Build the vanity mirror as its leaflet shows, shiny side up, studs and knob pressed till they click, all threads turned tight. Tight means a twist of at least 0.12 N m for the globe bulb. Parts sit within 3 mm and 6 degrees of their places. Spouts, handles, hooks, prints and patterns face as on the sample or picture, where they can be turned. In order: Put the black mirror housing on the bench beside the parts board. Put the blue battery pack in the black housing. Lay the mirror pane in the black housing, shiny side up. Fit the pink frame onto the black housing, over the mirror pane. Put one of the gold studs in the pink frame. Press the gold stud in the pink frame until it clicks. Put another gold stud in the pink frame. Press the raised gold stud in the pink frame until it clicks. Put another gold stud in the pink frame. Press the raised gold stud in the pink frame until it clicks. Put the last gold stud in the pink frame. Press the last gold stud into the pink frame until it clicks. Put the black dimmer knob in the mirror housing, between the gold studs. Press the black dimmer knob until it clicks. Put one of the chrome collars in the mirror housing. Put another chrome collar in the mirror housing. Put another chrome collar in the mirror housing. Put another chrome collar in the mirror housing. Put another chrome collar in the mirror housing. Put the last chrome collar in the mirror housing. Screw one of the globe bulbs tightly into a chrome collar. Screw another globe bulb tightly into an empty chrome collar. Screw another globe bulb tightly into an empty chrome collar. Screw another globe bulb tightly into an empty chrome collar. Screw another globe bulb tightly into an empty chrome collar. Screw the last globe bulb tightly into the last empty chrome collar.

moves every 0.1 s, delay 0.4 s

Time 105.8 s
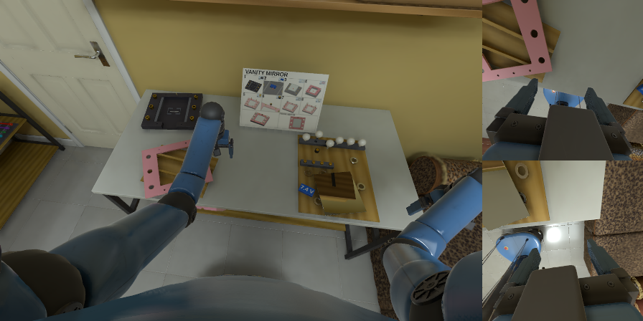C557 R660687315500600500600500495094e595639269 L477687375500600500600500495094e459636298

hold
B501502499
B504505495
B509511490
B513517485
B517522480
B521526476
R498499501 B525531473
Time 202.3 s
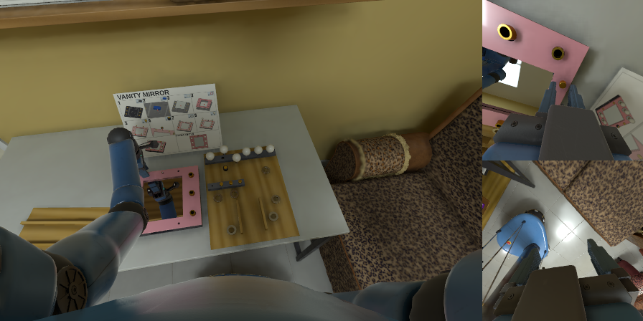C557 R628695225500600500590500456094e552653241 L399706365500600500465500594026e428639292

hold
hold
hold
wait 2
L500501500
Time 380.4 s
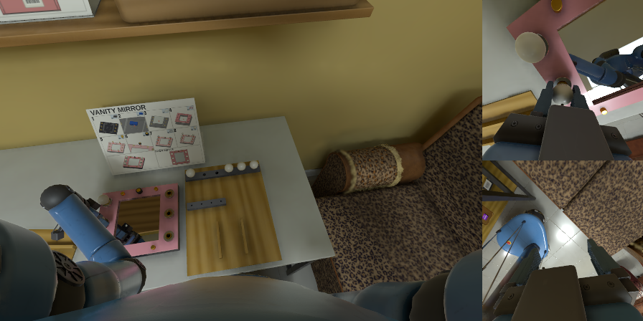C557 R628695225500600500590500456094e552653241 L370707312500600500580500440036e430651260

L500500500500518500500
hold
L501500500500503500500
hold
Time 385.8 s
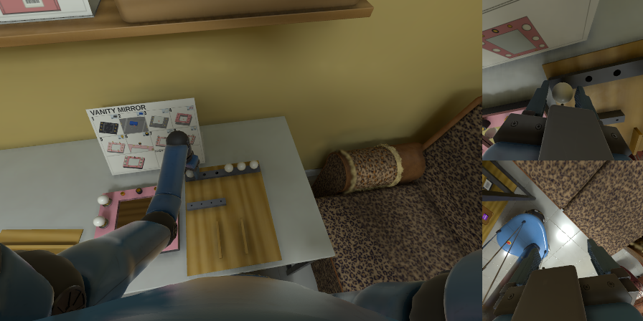C557 R628695225500600500590500456094e552653241 L446712366500600500596500473052e447644287

L500499500500500500490
L500499500500500500490
L500493500500500500490
L500484500
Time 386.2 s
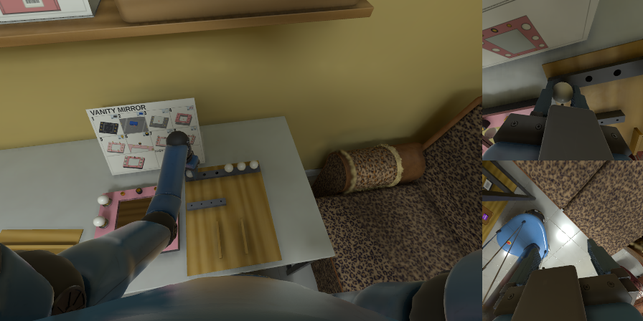C557 R628695225500600500590500456094e552653241 L446712366500600500596500473036e447644287

L498472498500499500500
L494465494500497500500
L483474481500491500500
L471488469500485500500
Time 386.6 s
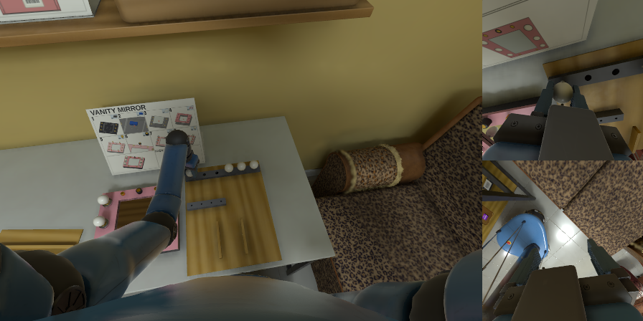C557 R628695225500600500590500456094e552653241 L446708366500600500596500473035e447644286

L464495463499482500500
L463497461499481500500
L464499461499481500500
L464499462500482500500
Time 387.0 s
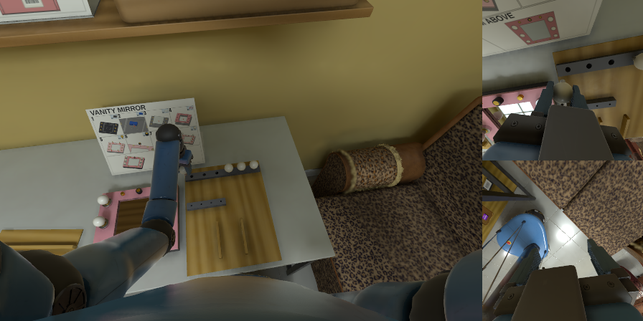C557 R628695225500600500590500456094e552653241 L438698359500600501599500486035e444647279

L464498462500482501500
L464498462499481501500
L464499462499481500500
L464499462499482500500
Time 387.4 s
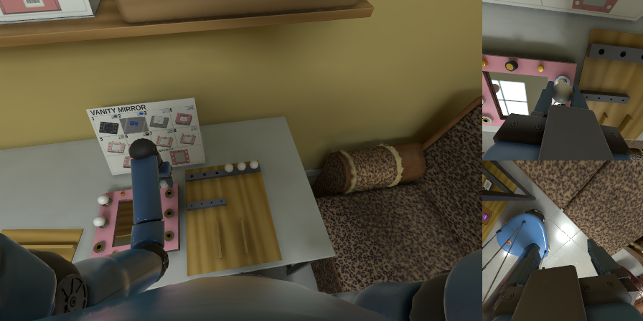C557 R628695225500600500590500456094e552653241 L425697344501600500599499511035e443650269

L463498463500482501500
L463498463500481501500
L464498462499481500500
L464498462499482500500
